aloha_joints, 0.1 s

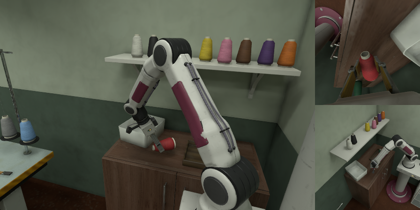R joints 36 35 107 -35 52 -46, 315 -373 872, -37 -29 -88, 58 -81 3, 45. Camera 102 445 1424, 25 -90 -36, -96 -28 3
[0.633, 0.607, 1.872, -0.618, 0.903, -0.801, 0.31]

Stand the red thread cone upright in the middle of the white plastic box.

[0.636, 0.602, 1.872, -0.617, 0.900, -0.798, 0.25]
